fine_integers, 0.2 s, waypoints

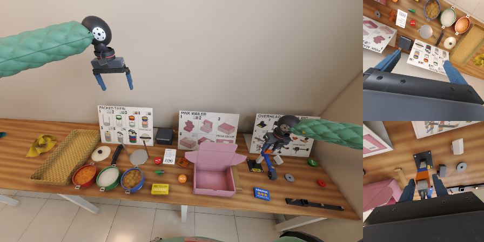R 557 -547 211, 1 0 -100, -14 -99 -1, 45. L 699 243 565, 0 0 -100, 0 100 0, 110. Base. Camera 144 -8 866, 72 -5 -69, -7 -100 0
55687,-54690,21067,-31285,2243,-137,4470,69855,24315,56530,18,-31393,-32,11000,0,0,0

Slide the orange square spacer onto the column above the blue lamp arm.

55692,-54681,21043,-31281,2238,-123,4581,69864,24316,56531,18,-31383,-25,11000,-3,0,1
